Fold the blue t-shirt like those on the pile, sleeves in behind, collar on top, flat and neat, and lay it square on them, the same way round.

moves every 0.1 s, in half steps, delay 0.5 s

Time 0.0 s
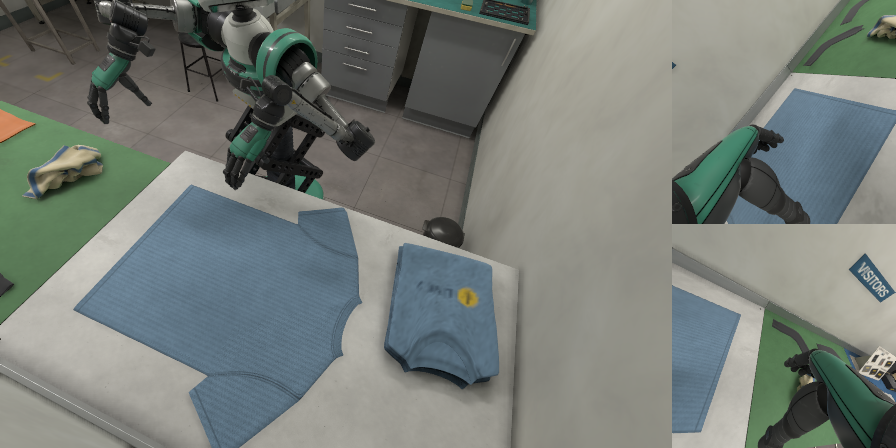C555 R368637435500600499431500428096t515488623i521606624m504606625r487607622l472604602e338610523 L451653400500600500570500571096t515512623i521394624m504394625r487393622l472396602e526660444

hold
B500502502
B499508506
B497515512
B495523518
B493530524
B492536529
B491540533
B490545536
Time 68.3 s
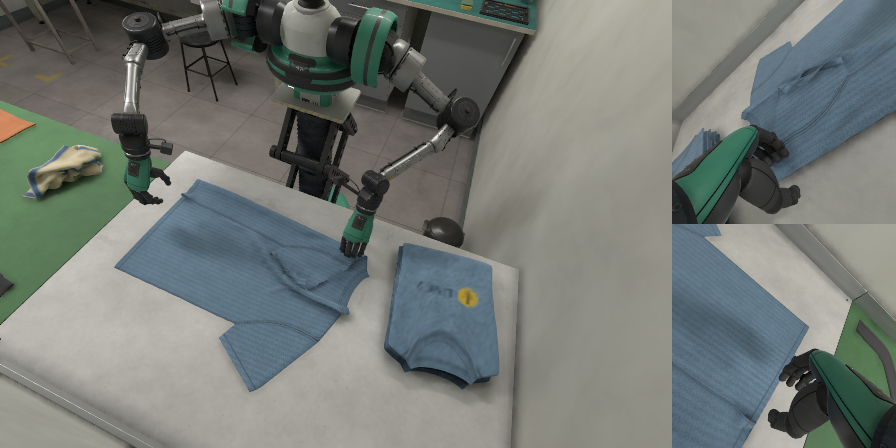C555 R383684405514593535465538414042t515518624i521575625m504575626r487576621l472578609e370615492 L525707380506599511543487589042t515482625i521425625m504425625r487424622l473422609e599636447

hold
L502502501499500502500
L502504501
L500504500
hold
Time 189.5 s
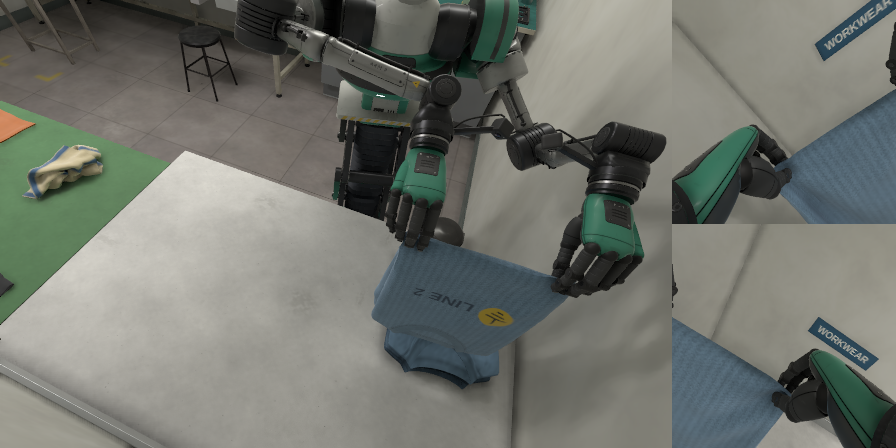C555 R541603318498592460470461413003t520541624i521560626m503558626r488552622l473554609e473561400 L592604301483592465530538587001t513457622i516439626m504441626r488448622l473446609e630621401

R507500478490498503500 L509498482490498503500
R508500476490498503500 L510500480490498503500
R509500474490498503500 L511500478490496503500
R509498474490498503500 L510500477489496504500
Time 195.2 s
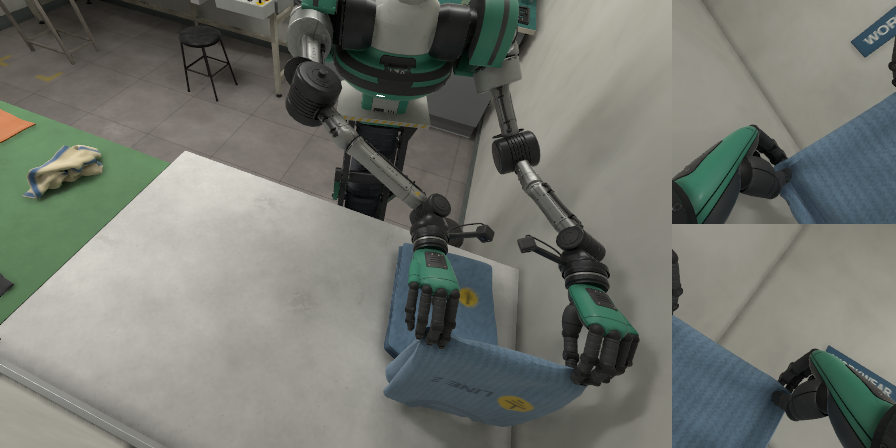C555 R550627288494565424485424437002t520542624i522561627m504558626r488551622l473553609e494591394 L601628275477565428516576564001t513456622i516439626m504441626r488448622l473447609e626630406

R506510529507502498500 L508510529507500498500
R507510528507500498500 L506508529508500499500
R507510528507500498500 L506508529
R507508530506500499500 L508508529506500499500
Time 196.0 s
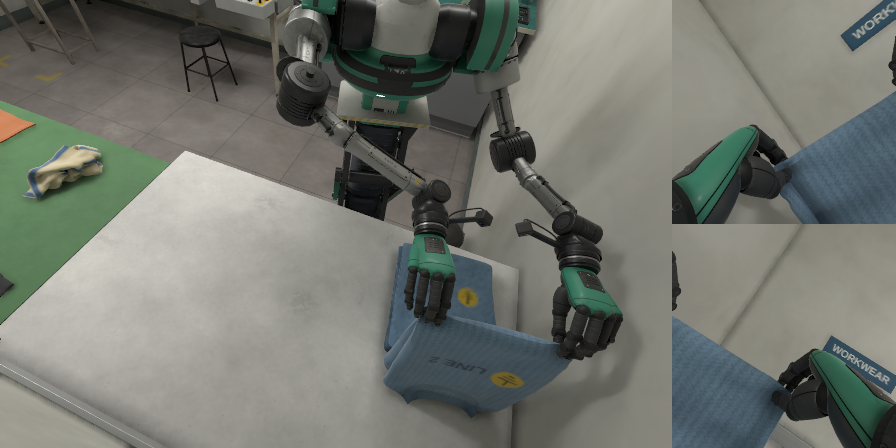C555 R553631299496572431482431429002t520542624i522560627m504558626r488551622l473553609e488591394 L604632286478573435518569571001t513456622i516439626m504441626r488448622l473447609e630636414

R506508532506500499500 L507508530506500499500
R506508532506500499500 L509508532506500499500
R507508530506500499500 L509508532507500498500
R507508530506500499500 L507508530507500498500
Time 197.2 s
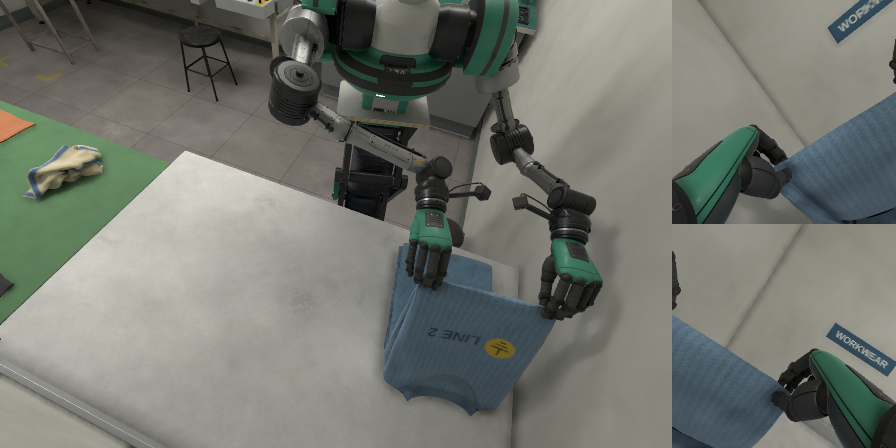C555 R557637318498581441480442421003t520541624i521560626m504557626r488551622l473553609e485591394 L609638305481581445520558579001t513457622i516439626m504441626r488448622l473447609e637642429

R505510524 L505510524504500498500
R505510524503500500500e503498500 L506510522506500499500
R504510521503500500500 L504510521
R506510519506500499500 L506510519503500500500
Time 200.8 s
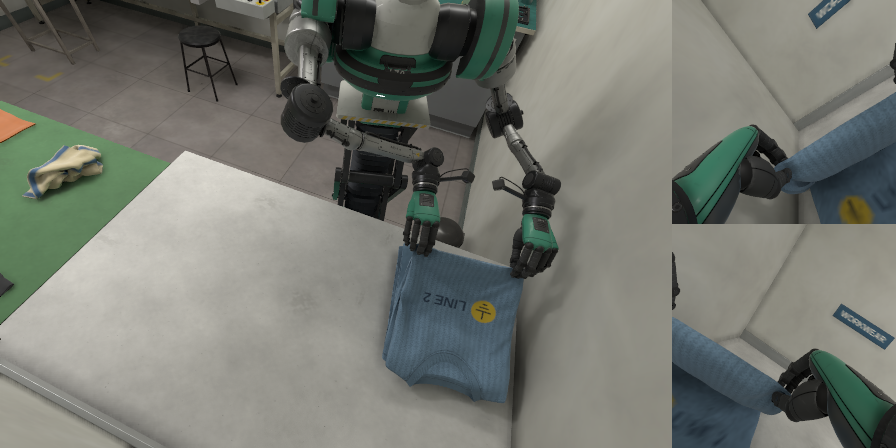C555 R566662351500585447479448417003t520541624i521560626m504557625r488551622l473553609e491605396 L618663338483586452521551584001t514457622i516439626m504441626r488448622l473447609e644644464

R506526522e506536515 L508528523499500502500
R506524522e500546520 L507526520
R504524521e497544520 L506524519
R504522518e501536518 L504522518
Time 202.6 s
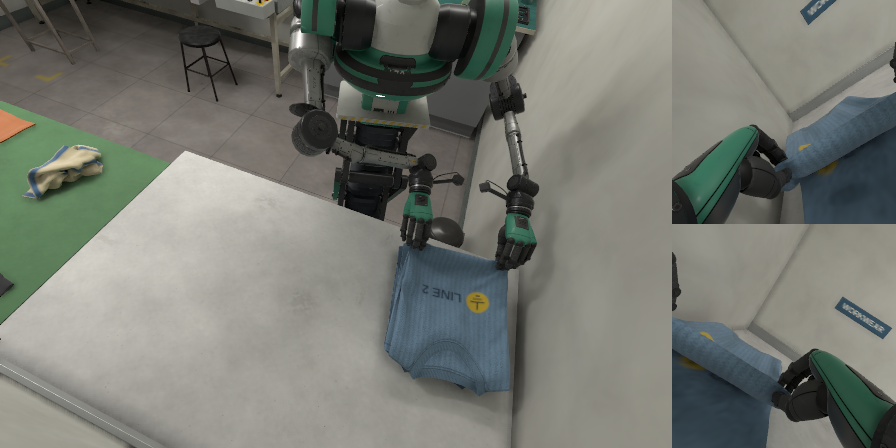C555 R570678364499584446479447418003t520541624i521560626m504557625r488551622l473553609e495624405 L622679351482585451521552583001t514457622i516439626m504441626r488448622l473447609e648638477

R502510511e500516513 L504512511497500500500
R503512512497500500500e501522516 L502512511497500500500
R502512511e501522516 L502512511497500500500
R503514512496500502500e502520517 L503514512497500500500
R503514512e502520517 L504514511497500500500
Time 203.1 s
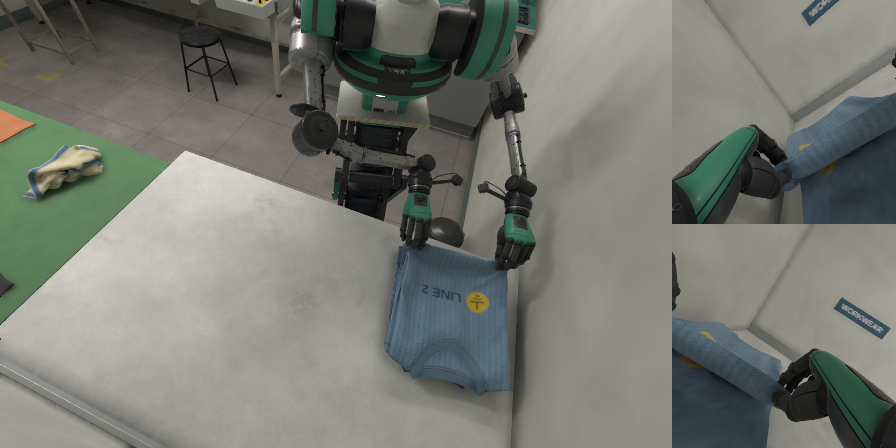C555 R570680365499583445479446418003t520541624i521560626m504557625r488551622l473553609e495625406 L622680352483584449520554582001t514457622i516439626m504441626r488448622l473447609e649637477

R503514512497498500500e502520517 L504516511496500502500
R503516512496498499500e502520517 L503516512496500502500
R503516512494500501500e504520518 L502514511497500500500
R503516512e506520519 L502516511497500500500
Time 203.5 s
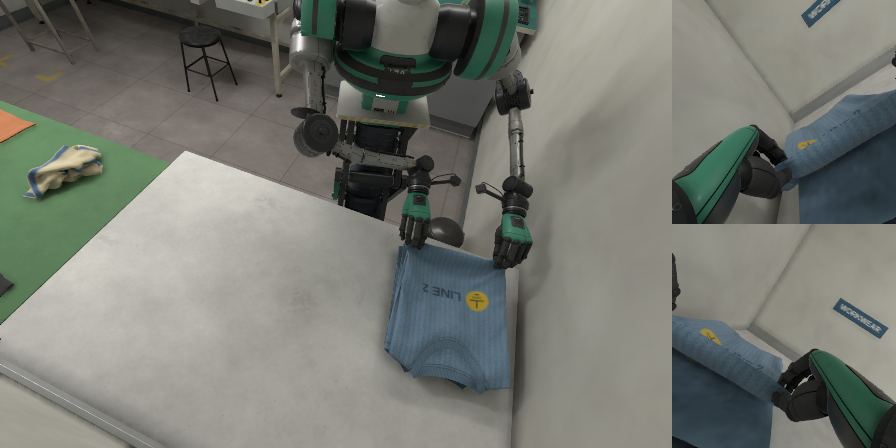C555 R571682367498582443480444419003t520541624i521560626m504557625r488551622l473553609e496629409 L623683354482583447520556581001t514457622i516439626m504441626r488448622l473447609e653633478

R502514511496500502500e504518518 L503516510496500499500
R502512511e502516517 L503514510496500502500
R500514510497500500500e502518517 L503514510496500502500e515484484
R501512508496500499500e502516517 L501512508
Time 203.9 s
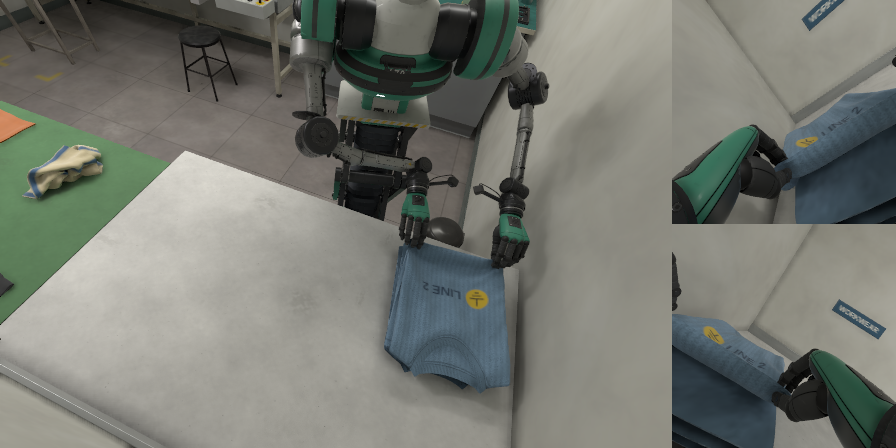C555 R572686369498581441480442421003t520541624i521560626m504557625r488551622l473553609e497634413 L623686357481581445519558579001t514457622i516439626m504441626r488448622l473447609e660626475

R501510506494500501500e502514517 L502510507497500500500
R501508506e502514517 L501508506
hold
R499502502
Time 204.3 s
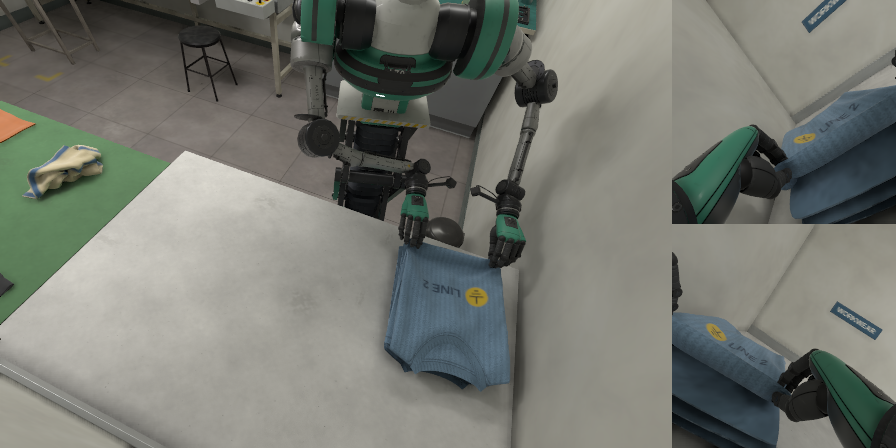C555 R572689372498579439481440422003t520541624i521560626m504557625r488551622l473553609e497637417 L624690359480579442519561577001t514457622i516439626m504441626r488448622l473447609e663622472

hold
hold
hold
hold
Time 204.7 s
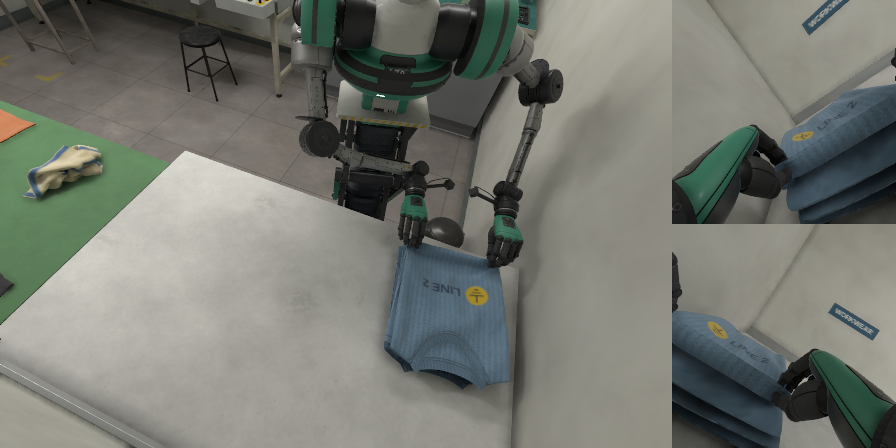C555 R572691372497578437481438424003t520541624i521560626m504557626r488551622l473553609e498640420 L624691360480579441519562576001t514457622i516439626m504441626r488448622l473447609e664621470

L502500501
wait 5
R500498503t497511496i500491497m500497499r500502500l499503501 Lt505477488i503519492m500509495r500498500l499498500
R502498504t496497499i500501498m500506499r499512501l499509501e498508509 Lt503496497i504505497m500498498r499489501l499493501
Rt495483500i500511499m500512499r500516500l499518501e495512514 L503498500t501518502i502491500m500492500r500484500l498482501
R499498502t496479500i500514499m500512499r500519500l500519500 Lt500524502i503486500m500487500r500481500l500481500
R500496500t498480500i500513500m500513500r501512499l501513499 L500496500t500525502i502485500m500486500r501488499l501486499
R500496500t499491500i500506500m500507500r500508499l501508499 Lt500512501i501493500m500492500r500493499l501492499
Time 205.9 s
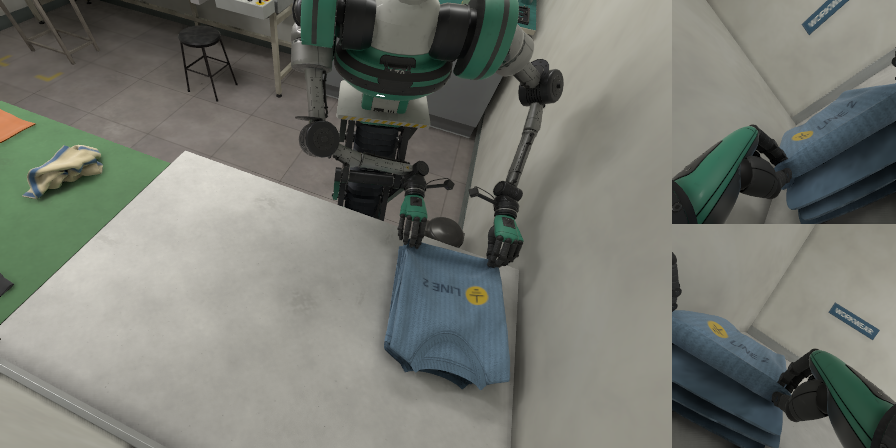C555 R572690373497578437481438424003t520541624i521560626m504558626r488553622l472554610e498640420 L624691360480579441519562576002t514457622i517439626m504441626r488446622l472445609e664621470

Lt500503500
R500498500r500502500 L500498500i500501500
hold
R500496500t500501500
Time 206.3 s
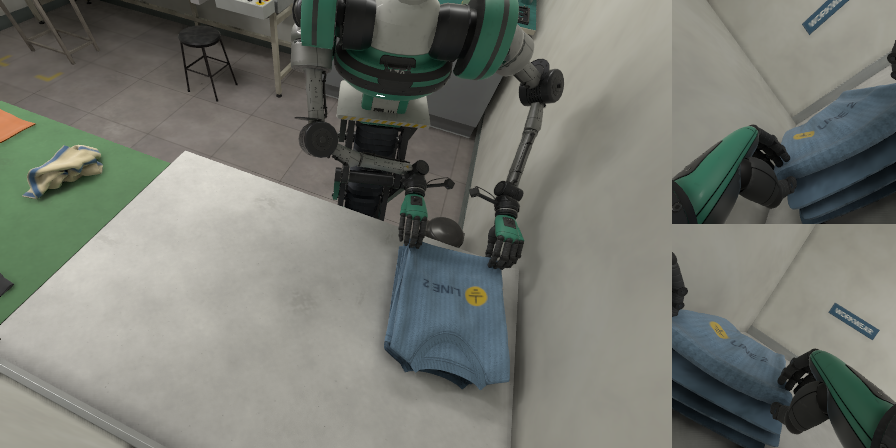C555 R572690373497578437481438424039t515519624i521574625m504573625r488572622l472574610e497641421 L624691360480579441519562576040t515481624i521425625m504426625r488427622l472426610e664621470

L500498500
hold
L498498499
hold
hold
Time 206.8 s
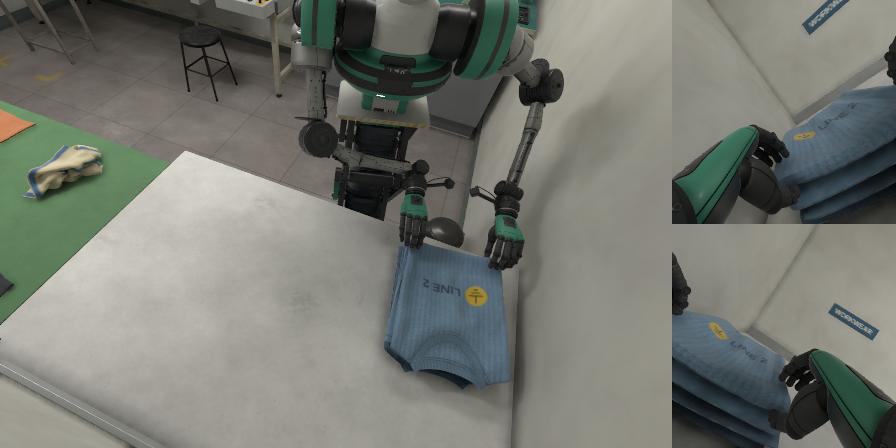C555 R572690373497578437481438424041t515518624i521575625m504575625r488575621l472577609e497641421 L624691360480579441519562576041t515481624i521426625m504425626r487425621l472423609e664621471

hold
R503494510e497508510 L500494513498500499500
R504490521e497514518 L503488522
R505488526e496516522 L506486529
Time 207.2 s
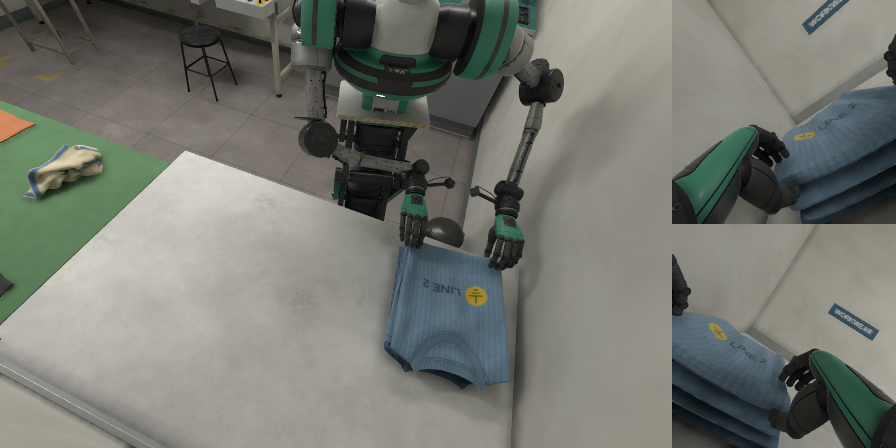C555 R572689373497578437481438424041t515519624i521575625m504575625r488575621l472577609e497641421 L624691360480579441519562576040t515481624i521426625m504425626r487425621l472423609e664621471

R507486528e498518526 L506486529
R505482526e496520529 L505484526
R505480524e496518529 L505480524
R504478518500500500500e496514522 L504478518
R505474514503500500500e496510515 L503474512
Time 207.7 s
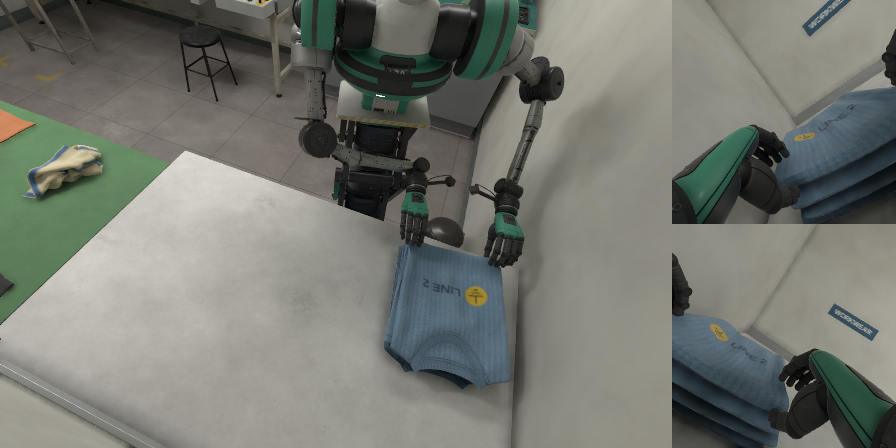C555 R573688375497578438481438424040t515519624i521575625m504575625r488575621l472577609e497644424 L625689363481578441519562576040t515481624i521426625m504425626r487425621l472423609e665618474

R503470510e495510516 L503470510504500498500
R502466507506500499500e494510518 L502466507507500498500
R501460506508500499500e494504511 L501462506508500499500
R500458503510500497500e496500499 L499458504511500498500
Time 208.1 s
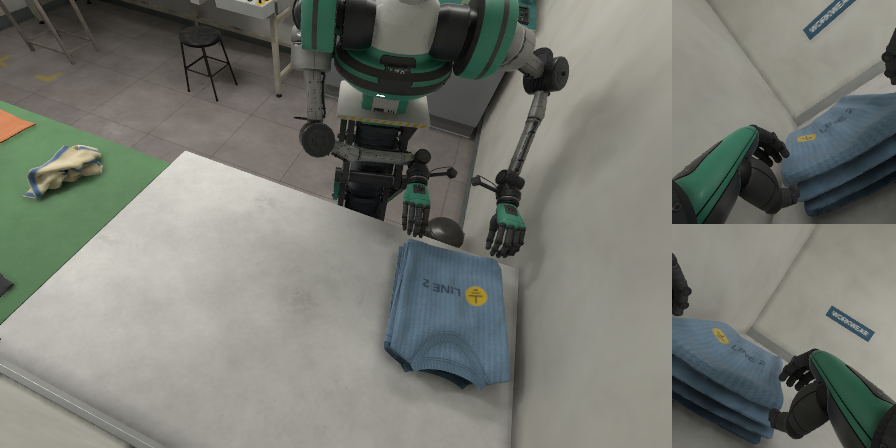C555 R574684381497578438481438423040t515519624i521575625m504575625r488575621l472577609e496647430 L626685369481578441519562576040t515481624i521426625m504425626r487425621l472423609e666613478

R500456500511500496500 L500456503511500498500
R500458500512500497500 L499456502511500498500e426570559
R498458499510500497500 L497458500511500498500e434564538
R498460496508500499500 L497462498510500497500e456544515
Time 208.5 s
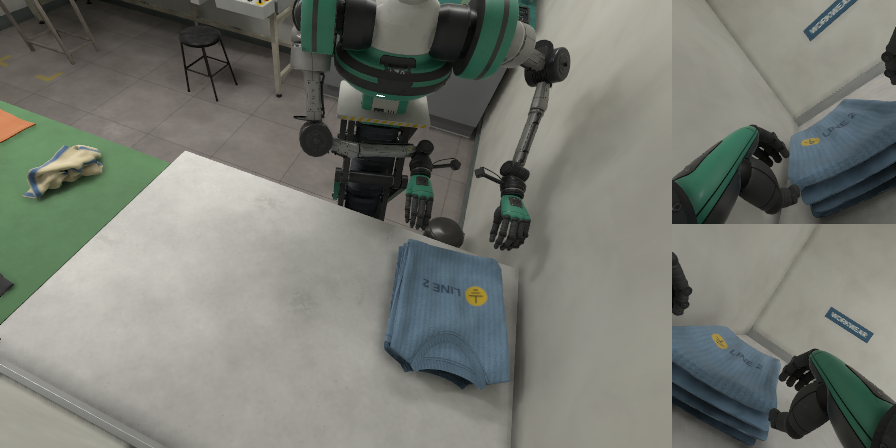C555 R575678383497580441481441421040t515519624i521575625m504575625r488575621l472577609e495649432 L627679370481580444520559578040t515481624i521426625m504425626r487425621l472423609e665610483

R499464492508500499500 L498464493510500497500e478528499
R500462487510500497500 L498462489508500499500e490520490
R498464483510500497500 L498464483508500499500
R494464481508500499500 L496464482510500497500
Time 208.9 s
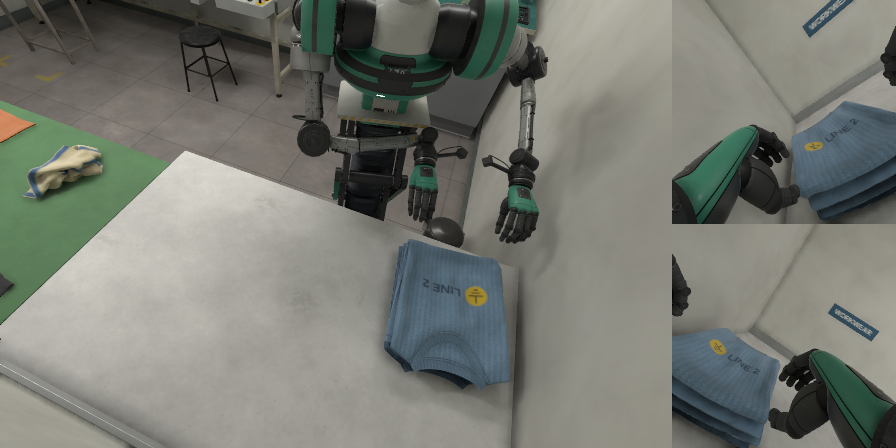C555 R575668383500585448479449416040t515519624i521575625m504575625r488575621l472577609e494648431 L627669371483586451520552583040t515481624i521426625m504425626r487425621l472423609e653622495

R494466478508502499500 L494464478510500497500
R494468475508502499500 L494466475508500499500
R494468471507500498500 L493466472508500499500
R493468470507500498500 L493468470507500498500
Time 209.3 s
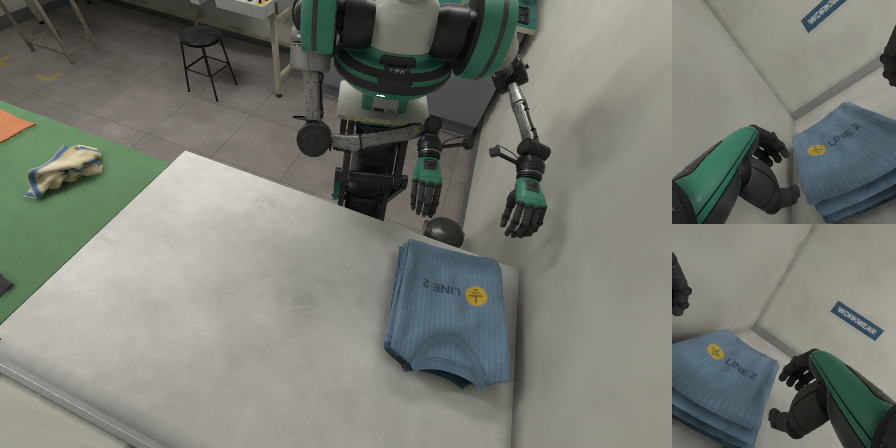C555 R575660381501589454479456413040t515519624i521575625m504575625r488575621l472577609e495647429 L626661369484589457521546586040t515481624i521426625m504425626r487425621l472423609e650627493

R492470467507500498500 L491470468507500498500
R492472467507500498500e502486481 L492472467507500498500
R491474466506500499500 L492472467506500499500
R491476466506500499500 L491474466506500499500
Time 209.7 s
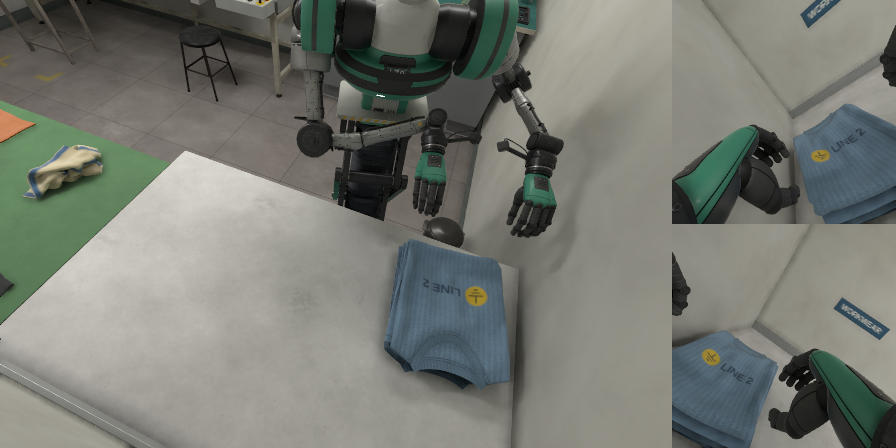C555 R573654376502591460478461411040t515519624i521575625m504575625r488575621l472577609e496646427 L625654364486592463522539589040t515481624i521426625m504425626r487425621l472423609e653629485

R491478466506500499500 L491478466506500499500
R492480467506500499500e498482476 L491480466506500499500
R492482467506500499500e496480475 L491480468504500498500
R491482468504500498500e499484482 L493482470504500498500
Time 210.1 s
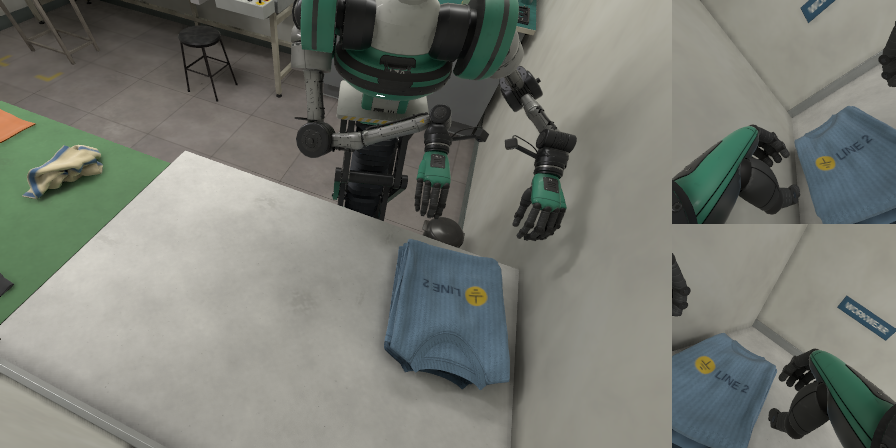C555 R572648370504593464477466409040t515519624i521575625m504575625r488575621l472577609e496643423 L624649358487594467523535591040t515481624i521426625m504425626r487425621l472423609e658629474

R493484472504500498500 L492484471503500500500
R495488476 L492486477503500500500
R496492485 L495490486
R498496496
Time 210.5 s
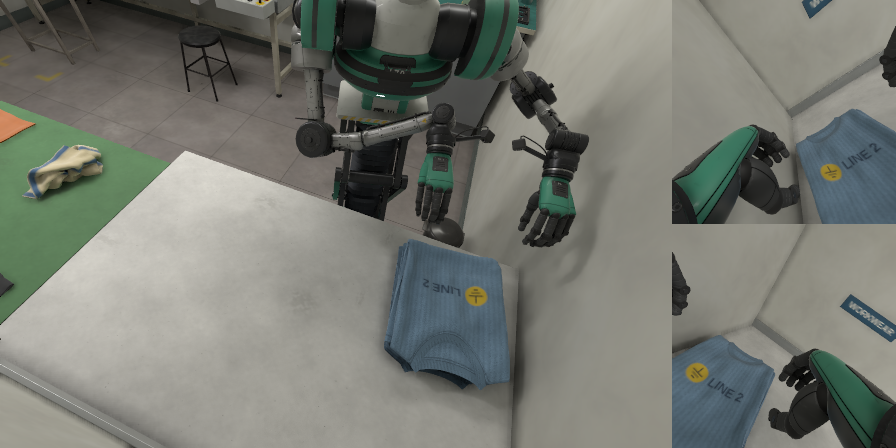C555 R570644363504595468477470407040t515519624i521575625m504575625r488575621l472577609e496640419 L622645351488595471523531592040t515481624i521426625m504425626r487425621l472423609e662626463

hold
hold
Li500499500
Lt515495501i500489500m500496501r500499501
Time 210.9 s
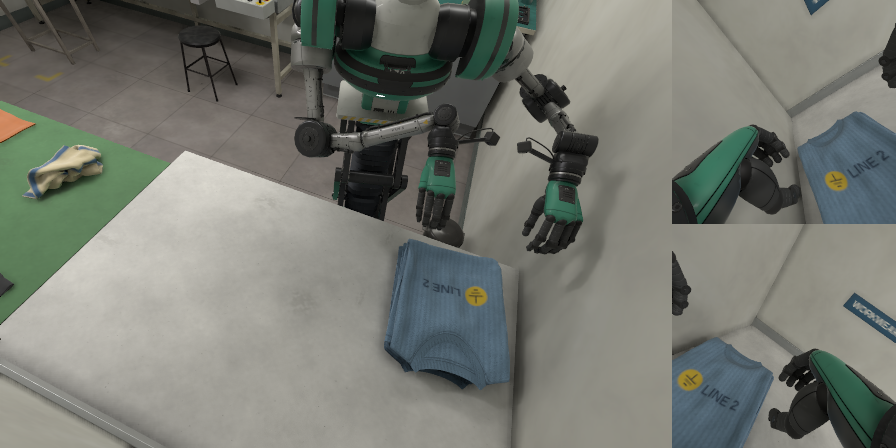C555 R569641357505595471477472407040t515519624i521575625m504575625r488575621l472577609e497638417 L620642345489596474523528593040t515481624i521426625m504425626r487425621l472423609e664623456

Lt541473493i502468496m500483503r499487502l499496499
Lt552452477i504449486m500448496r498462498l496487498
Lt536437461i505446474m500432480r496444485l492471490
Lt501437455i503468480m501445475r496448476l490463481
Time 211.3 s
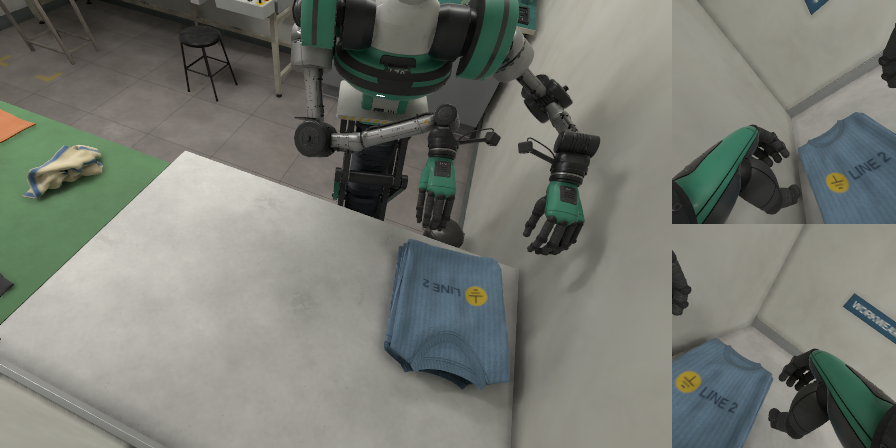C555 R569641358505595470477472407040t515519624i521575625m504575625r488575621l472577609e496638417 L620642345489596474523528593040t515481624i521426625m504425626r487425621l472423609e664623456

Li502486489r497469479l493472482
Lt486482487i501493493m501491491r499487488l497485487
Lt492496500m500496496r500495495l499493492
L501502498t497499500i500499498
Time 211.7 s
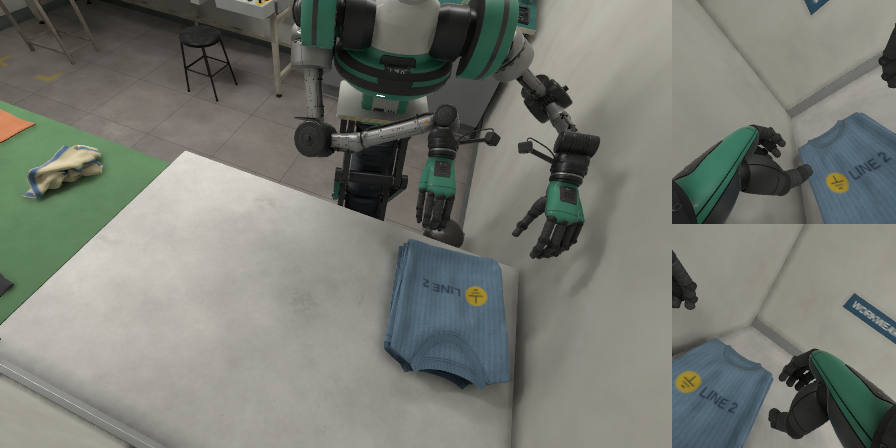C555 R569641358505595470477472407040t515519624i521575625m504575625r488575621l472577609e496638417 L620642345489596474523528593047t564448612i524384618m504389628r486399623l469414608e664623456

L498510493t498499500
L494520485497500500500i500501500
L491526478496500499500i500496495m500500499
L490532477496498499500
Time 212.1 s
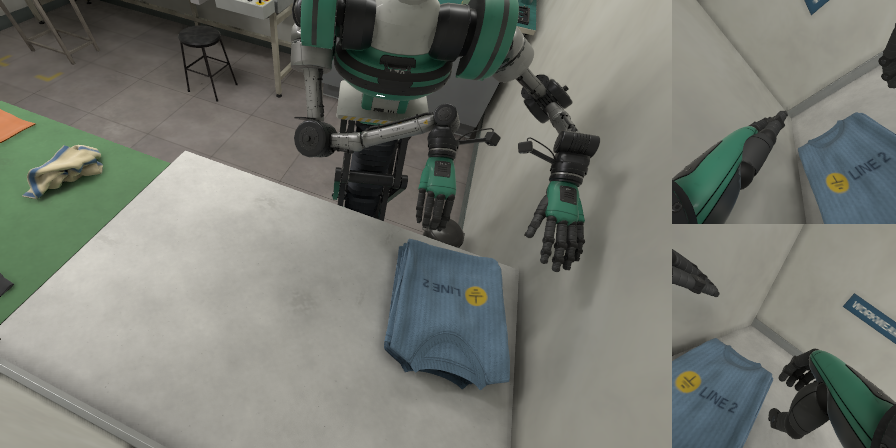C555 R569641358505595470477472407040t515519624i521575625m504575625r488575621l472577609e496638417 L620642345489596474523528593029t558397574i527358600m505348604r482357599l461380588e664623456

L489536474493498500500t501500500m500501500
R500500500501500498500 L488542473493500500500
L488546473493500500500i500501500
L488548473493498500500t499500500m500499500
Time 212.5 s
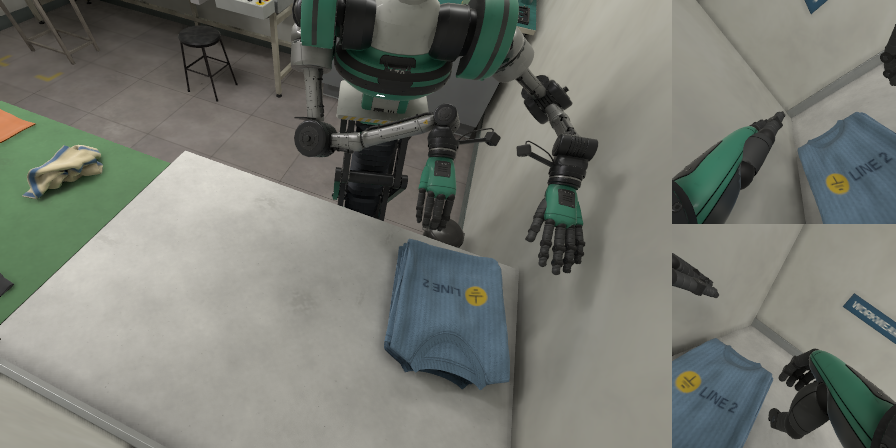C555 R569641358505595470477472407040t515519624i521575625m504575625r488575621l472577609e496638417 L619645343489595472523529593027t556396574i526361603m504346602r482355597l461377585e663624454

L488550473493498500500i501497496
L489554474t499500500i501495494
L488556476494500501500
L490556477493500500500
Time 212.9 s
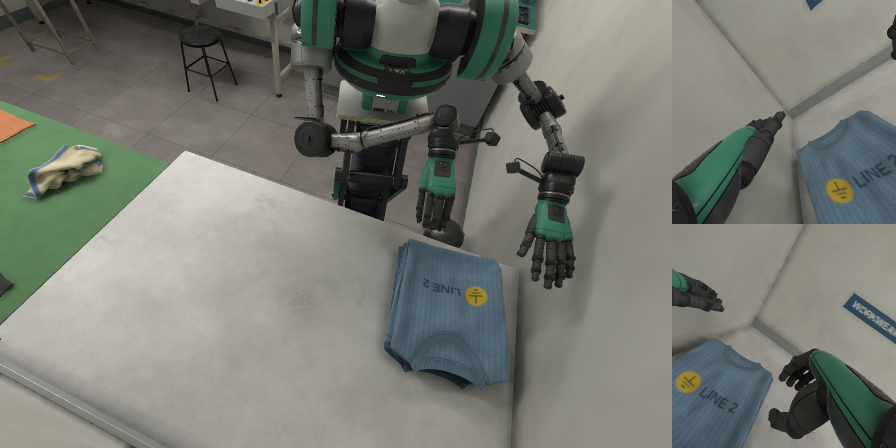C555 R569641358505595471477473407040t515519624i521575625m504575625r488575621l472577609e496638417 L617653338489594469523533592028t557397574i526359600m504347602r482355597l461377585e660629451

L490556480
L492556481496498499500
L492558484i500501500
L492556484497500500500i500497496
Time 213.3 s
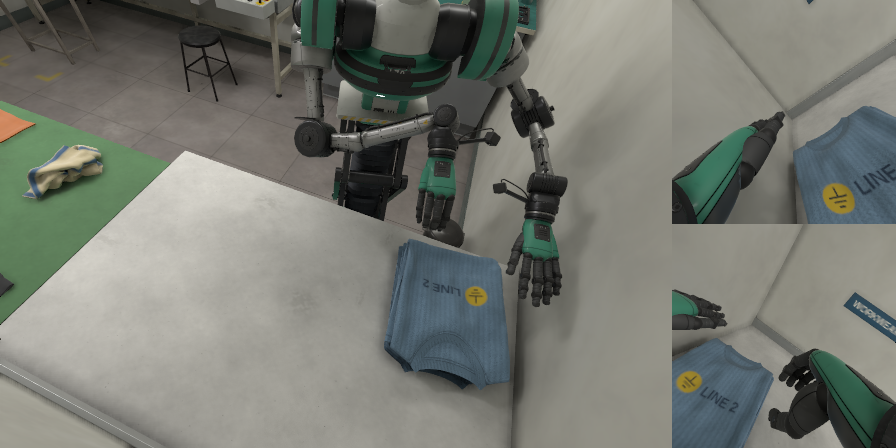C555 R569641358506595471477473407040t515519624i521575625m504575625r488575621l472577609e496638417 L615664332490593465522536591028t556396574i527360601m504346602r482355597l461377585e654635449

L494552485497500500500
L494552488496500499500
L494550491
L496546492
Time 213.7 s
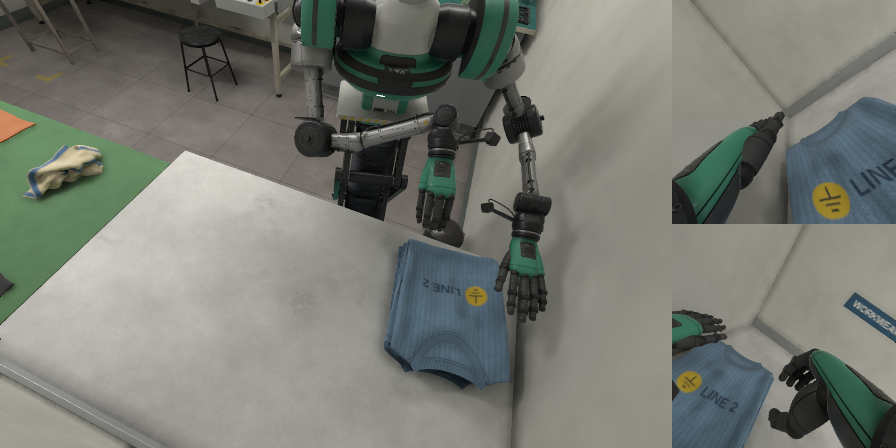C555 R569641358506595471477473407040t515519624i521575625m504575625r488575621l472577609e496638417 L612678327490592462522539589028t555396574i526360601m504346602r482355598l461377585e649640447

L496540495i500501500
L498532496i500497496
L498518499499500502500
L498506499
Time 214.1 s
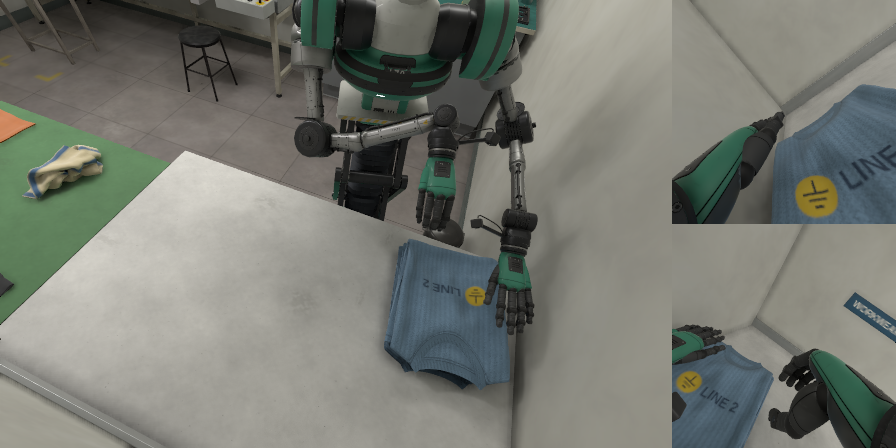C555 R569641358506595471477473407040t515519624i521575625m504575625r488575621l472577609e496638417 L611689324490591460522541588028t555396574i526359600m504346602r482355597l461377585e644643445

Li501497496
Li500501500
Li501497496
L500502500498498499500
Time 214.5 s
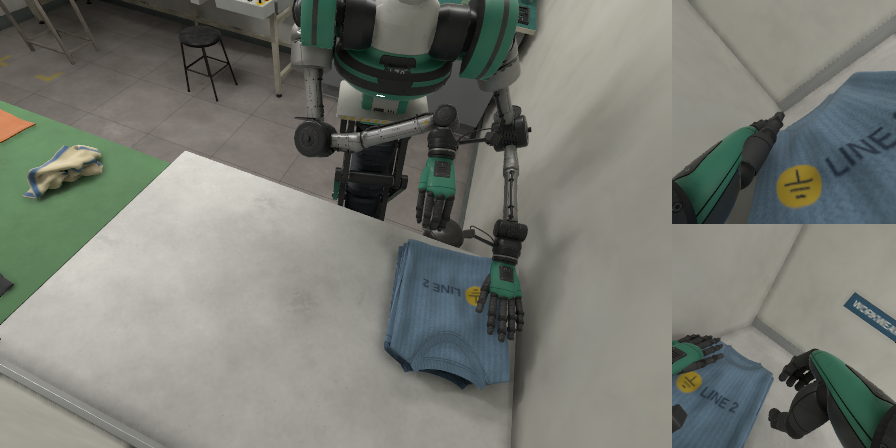C555 R569641358506595471477473407040t515519624i521575625m504575625r488575621l472577609e496638417 L611696323490591460522541588028t555396574i526360602m504346602r482355598l461377585e642644443

L499508502
L499512502
L500510500i500501500
L500510500i500497497
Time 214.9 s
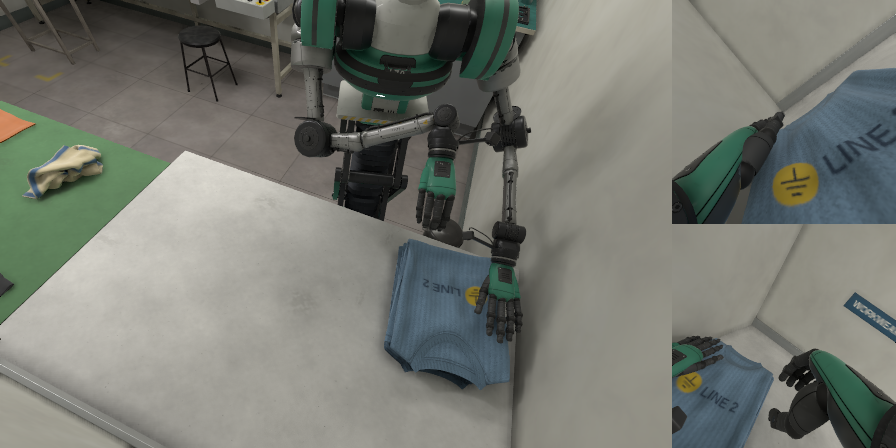C555 R569641358506595471477473407040t515519624i521575625m504575625r488575621l472577609e496638417 L610696323489591459522542588028t555396574i526361602m504346602r482355597l461377585e642644443

L500510500
L500512500
L500512500i500500499
L500510500i500500499
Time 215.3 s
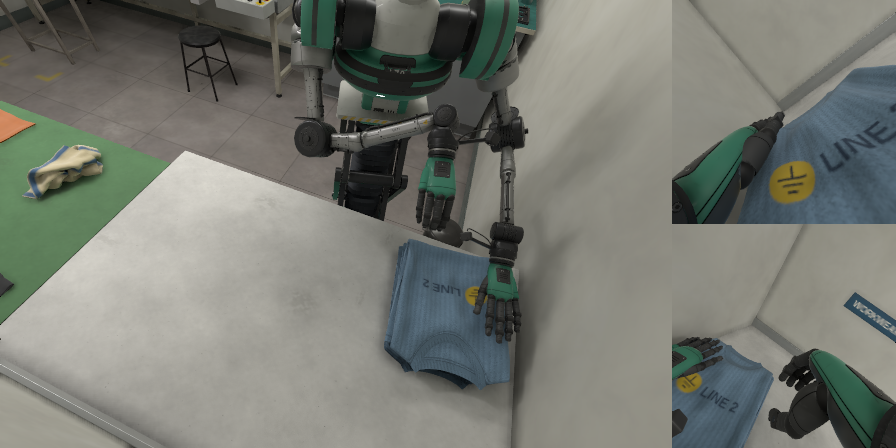C555 R569641358506595471477473407040t515519624i521575625m504575625r488575621l472577609e496638417 L610698323490591459521542588028t555396574i527359600m504346602r482355597l461377585e641645443

L500510500i500500499
L500510500i500497496
L500510500
L500512500
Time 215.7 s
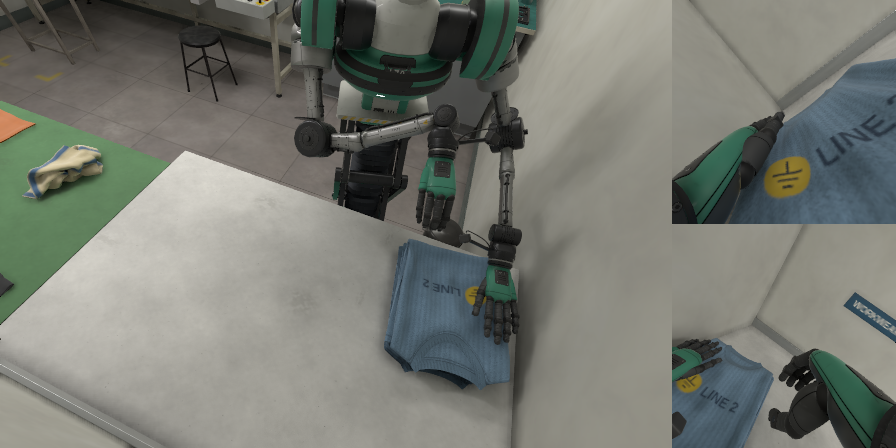C555 R569641358506595471477473407040t515519624i521575625m504575625r488575621l472577609e496638417 L610701323490591459521542588029t555396574i527358599m504346602r482355597l461377585e640645443

L499512502
L499508502
L500504500
L500504500
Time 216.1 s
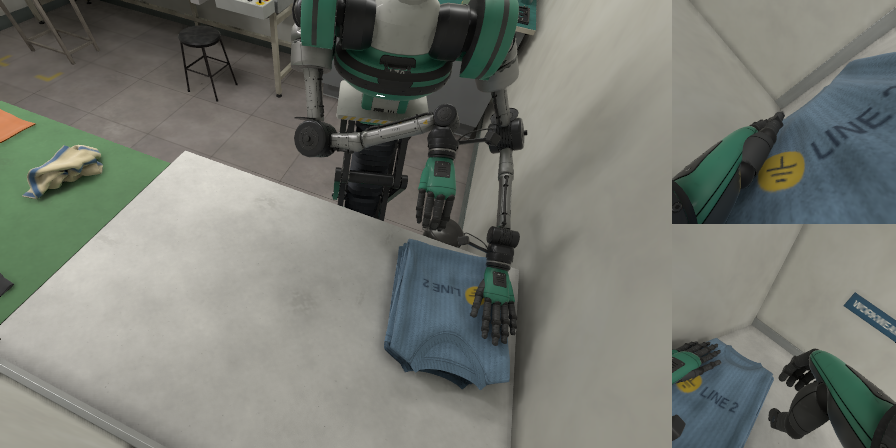C555 R569641358506595471477473407040t515519624i521575625m504575625r488575621l472577609e496638417 L610702323490591459521543588028t555396574i526360601m504346602r482355597l461377585e640645442

L500504500
L500504500
L500504500
L500504500
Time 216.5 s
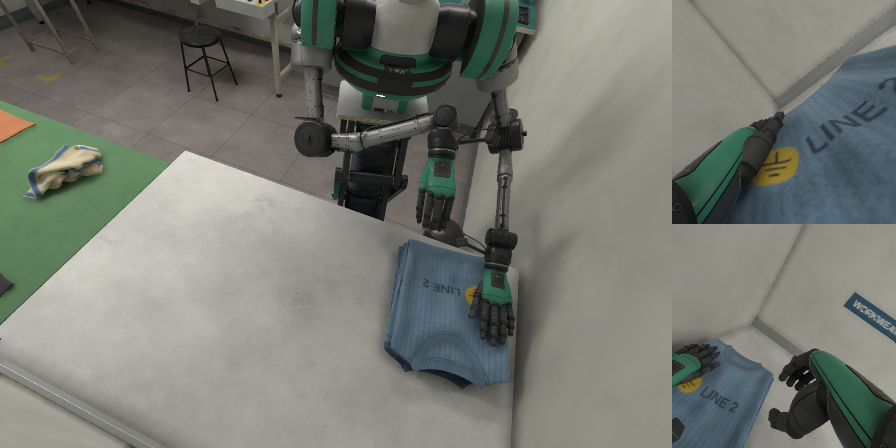C555 R569641358506595471477473407040t515519624i521575625m504575625r488575621l472577609e496638417 L610705323490591459521542588028t555396574i526360601m504346602r482355597l461377585e639645441

L500504500
L500504500
L500504500
L500504500
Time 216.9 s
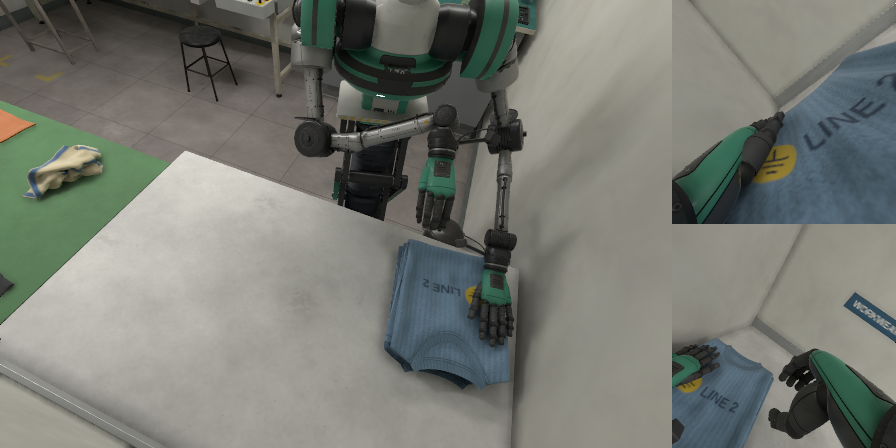C555 R569641358506595471477473407040t515519624i521575625m504575625r488575621l472577609e496638417 L610706323490591459521542588028t555396574i526360601m504346602r482355597l461377585e639645441

L500504500
L500504500
L500504500
L500504500
